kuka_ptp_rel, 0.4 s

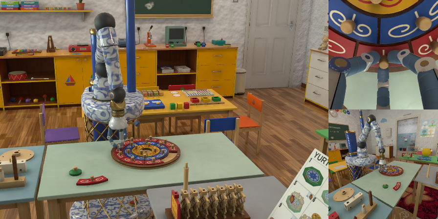R joints 4 38 10 134 -34 11 86, 367 30 782, 1 0 -100, 65 -76 1, 15, tips 0 -15 146, 14 8 147, -15 8 146. Torso joints 532. Base. Camera 1974 -112 1480, -93 21 -31, 21 98 1

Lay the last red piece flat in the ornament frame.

PTP_REL {A1 2.97, A2 -2.91, A3 3.45, A4 0.14, A5 1.24, A6 3.81, A7 -2.39}
GRIP(31.5)
SET_thumb({thumb_x 0.0, thumb_y -7.7, thumb_z 0.0})
SET_index({index_x 5.2, index_y 2.3, index_z -0.1})
SET_middle({middle_x -5.1, middle_y 2.2, middle_z 0.0})
